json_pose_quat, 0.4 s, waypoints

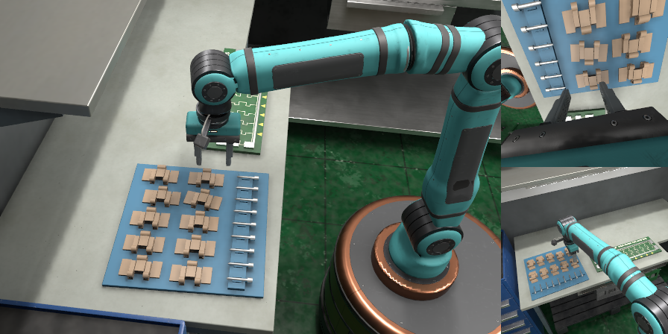R 684 43 91, 0 0 -100, 100 -4 0, 54. Camera 684 813 896, -7 -68 -73, -100 6 5
{"arm": {"position": [0.684, 0.043, 0.091], "rotation": [0.002, -0.723, -0.691, 0.000], "gripper": 0.054}}

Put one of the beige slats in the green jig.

{"arm": {"position": [0.701, 0.033, 0.043], "rotation": [-0.003, -0.744, -0.668, 0.001]}}
